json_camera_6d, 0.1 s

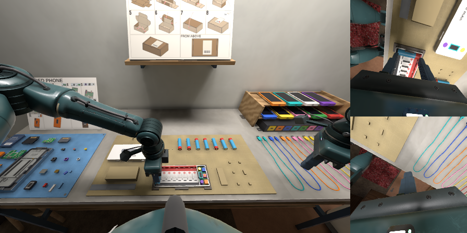R 425 156 377, 0 79 61, 70 -44 56, 0. L -66 207 444, 1 79 61, -3 -61 79, 53. Base. Head 0 38. Camera 494, 0 -79 -61
{"right": {"position": [0.425, 0.156, 0.377], "rotation": [-0.716, -0.426, 0.553, 0.698, -0.440, 0.565], "gripper": 0.000}, "left": {"position": [-0.066, 0.207, 0.444], "rotation": [-0.999, 0.023, -0.021, -0.031, -0.610, 0.792], "gripper": 0.053}, "base": [0.000, 0.000, 0.000], "head": [-0.001, 0.661]}

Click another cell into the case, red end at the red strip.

{"right": {"position": [0.425, 0.156, 0.377], "rotation": [-0.716, -0.426, 0.553, 0.698, -0.440, 0.565], "gripper": 0.000}, "left": {"position": [-0.059, 0.195, 0.450], "rotation": [-0.965, 0.161, -0.206, -0.261, -0.589, 0.764], "gripper": 0.079}, "base": [0.000, 0.000, 0.000], "head": [0.001, 0.660]}
